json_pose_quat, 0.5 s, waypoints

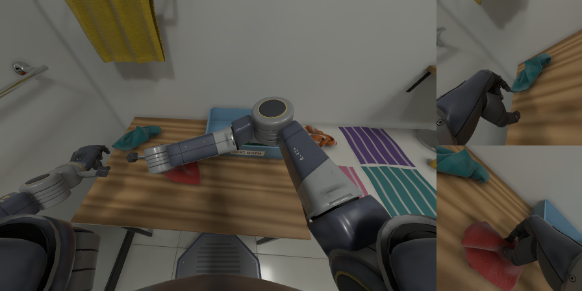R 432 169 85, 2 0 -100, 100 -1 2, 1, tips 15 37 123, 16 60 124, 7 45 62, -10 43 56, -22 42 51. L 418 444 122, 36 9 -93, -90 -22 -37, 32, tips 15 -15 124, 15 -79 126, 6 -44 74, -10 -40 66, -22 -39 59. Base. Head 0 52. Camera 108 3 615, 61 0 -79, 0 -100 0
{"right": {"position": [0.432, 0.169, 0.085], "rotation": [0.008, 0.711, 0.703, 0.005], "gripper": 0.001, "thumb": [0.015, 0.037, 0.123], "index": [0.016, 0.060, 0.124], "middle": [0.007, 0.045, 0.062], "ring": [-0.010, 0.043, 0.056], "little": [-0.022, 0.042, 0.051]}, "left": {"position": [0.418, 0.444, 0.122], "rotation": [0.150, -0.773, 0.605, -0.118], "gripper": 0.032, "thumb": [0.015, -0.015, 0.124], "index": [0.015, -0.079, 0.126], "middle": [0.006, -0.044, 0.074], "ring": [-0.010, -0.040, 0.066], "little": [-0.022, -0.039, 0.059]}, "base": [0.000, 0.000, 0.000], "head": [0.000, 0.908]}

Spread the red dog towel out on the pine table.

{"right": {"position": [0.432, 0.169, 0.088], "rotation": [-0.019, 0.711, 0.703, 0.031], "gripper": 0.000, "thumb": [0.016, 0.045, 0.120], "index": [0.017, 0.051, 0.121], "middle": [0.006, 0.045, 0.063], "little": [-0.021, 0.041, 0.052]}, "left": {"position": [0.427, 0.421, 0.128], "rotation": [0.100, -0.767, 0.621, -0.128], "gripper": 0.034, "thumb": [0.015, -0.013, 0.124], "index": [0.015, -0.080, 0.126], "little": [-0.021, -0.039, 0.059]}}
